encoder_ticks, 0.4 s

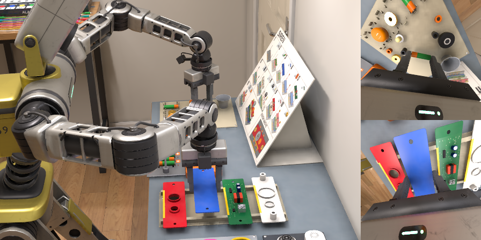R joints 103 43 -107 105 -83 80 -27, 434 -175 59, 0 0 -100, 100 -6 0, 57. L joints 109 53 -121 87 -77 75 -29, 488 329 46, 0 0 -100, 85 53 0, 49. Torso joints 371. Base. Camera 306 -1413 912, 5 88 -47, 100 -8 -5
3219,2539,830,3247,1104,2955,1746,57,3291,2652,669,3041,1169,2905,1722,49,371,0,0,2048

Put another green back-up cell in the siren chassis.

3218,2539,830,3247,1103,2955,1746,51,3325,2597,682,3210,1161,2895,1792,42,371,0,0,2048
